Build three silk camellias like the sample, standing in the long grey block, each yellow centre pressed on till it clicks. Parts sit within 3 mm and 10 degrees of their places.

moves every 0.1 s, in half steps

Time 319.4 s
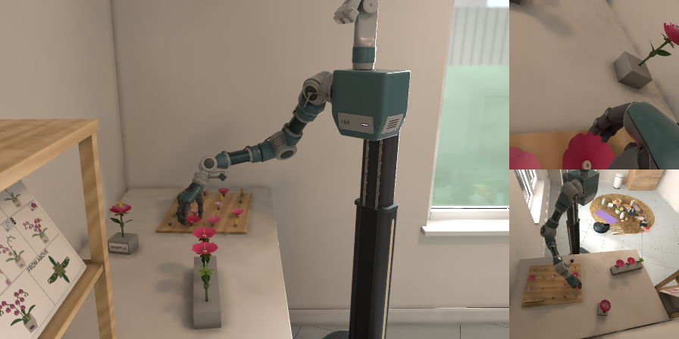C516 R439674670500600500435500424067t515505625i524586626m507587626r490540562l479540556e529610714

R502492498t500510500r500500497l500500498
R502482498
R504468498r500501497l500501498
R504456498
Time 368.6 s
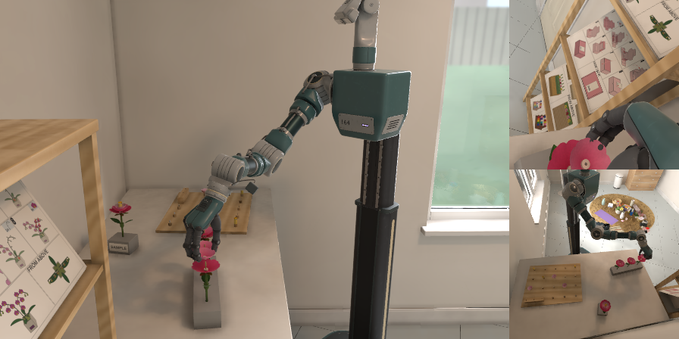C516 R469636521500600500436500424045t515516624i524577626m507576625r490543556l478542551e510599620

R508508501
R504506500
R502506500
R504506500
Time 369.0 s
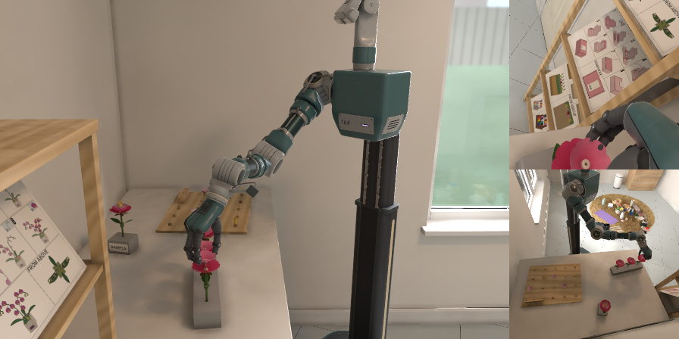C516 R469638521500600500435499424045t515516624i524577626m507576625r490543556l478542551e510599620

R504506500
R504506500
R502506500
R502508502
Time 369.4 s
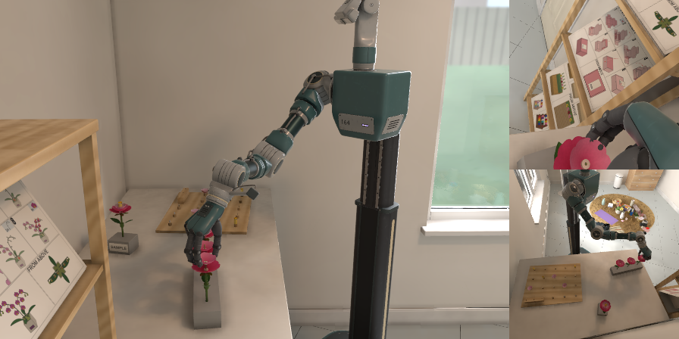C516 R469639521500600500436500424045t515516624i524577626m507576625r490543556l478542551e511600620

R502510500
R502512500
R502506500
hold
